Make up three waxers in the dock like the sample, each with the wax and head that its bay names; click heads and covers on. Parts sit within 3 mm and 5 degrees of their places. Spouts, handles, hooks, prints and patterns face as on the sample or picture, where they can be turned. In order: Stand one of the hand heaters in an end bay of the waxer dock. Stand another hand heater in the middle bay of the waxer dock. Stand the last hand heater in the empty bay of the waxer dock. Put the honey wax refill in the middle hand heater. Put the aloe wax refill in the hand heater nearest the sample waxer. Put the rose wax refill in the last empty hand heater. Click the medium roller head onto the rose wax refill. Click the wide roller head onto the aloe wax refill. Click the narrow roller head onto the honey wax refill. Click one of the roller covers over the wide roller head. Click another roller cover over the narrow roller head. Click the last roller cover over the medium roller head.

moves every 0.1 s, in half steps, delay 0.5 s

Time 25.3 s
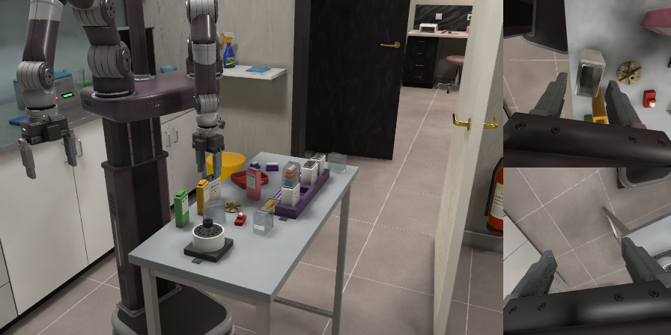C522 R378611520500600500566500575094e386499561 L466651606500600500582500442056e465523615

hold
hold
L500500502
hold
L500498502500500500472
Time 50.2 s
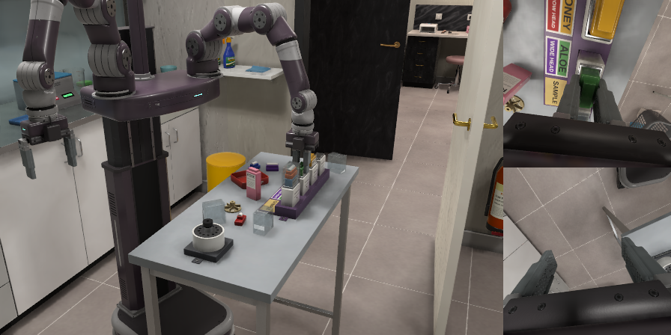C522 R378611520500600500566500575094e386499561 L541649608501600501591500459023e513531630

L498480501
L497464503500498502500
L495454503500488502500
L491450504500476502500
L481450503500468500500
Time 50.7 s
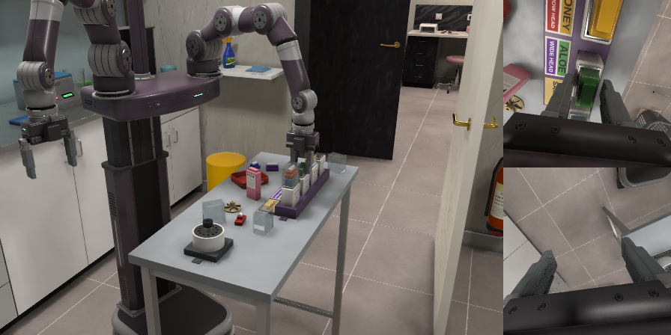C522 R378611520500600500566500575094e386499561 L541649608501600501591500459040e513531630

L470454505500464500500
L459458506500462502500
L455466507500462502500
L449474508500462500500
L444482508500462500500
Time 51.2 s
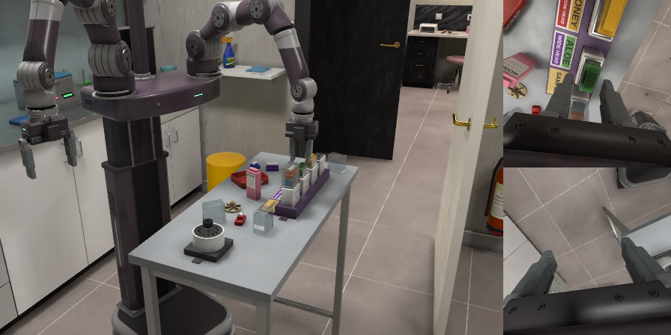C522 R378611520500600500566500575094e386499561 L540639608500600500595500470040e511524632

L442488510500462502500
L442496508500464502500
L442504508501464502500
L444508508502462500500
L446516509500462500500
